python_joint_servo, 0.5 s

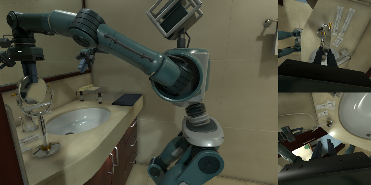R joints 107 27 -99 57 -29 73 23, 585 -52 318, -3 80 -60, 3 -60 -80, 19. L joints 123 23 -128 45 -53 96 100, 594 275 312, 1 0 -100, 100 -7 1, 16. Torso joints 347. Base. Camera 57 767 406, 21 -94 -25, -98 -22 -2
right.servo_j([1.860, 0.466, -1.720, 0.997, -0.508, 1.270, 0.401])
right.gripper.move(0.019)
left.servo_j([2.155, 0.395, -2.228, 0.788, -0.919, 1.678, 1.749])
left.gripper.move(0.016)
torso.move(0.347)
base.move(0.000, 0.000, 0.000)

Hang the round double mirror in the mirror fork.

right.servo_j([1.858, 0.468, -1.720, 1.000, -0.508, 1.268, 0.400])
left.servo_j([2.189, 0.524, -2.176, 1.048, -1.004, 1.577, 1.874])
left.gripper.move(0.000)
torso.move(0.348)
